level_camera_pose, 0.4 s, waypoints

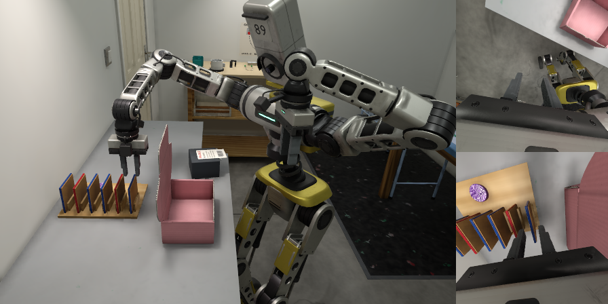R -287 558 955, 0 100 0, 100 0 4, 27. L 154 358 715, 0 100 0, -21 0 98, 40. Base. Camera 698, 2 45 89, 100 -4 0
R428639489500600500600500504027 L538589429500600500479500598040 B500500500

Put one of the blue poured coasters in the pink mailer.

R428646489500600500600500504027
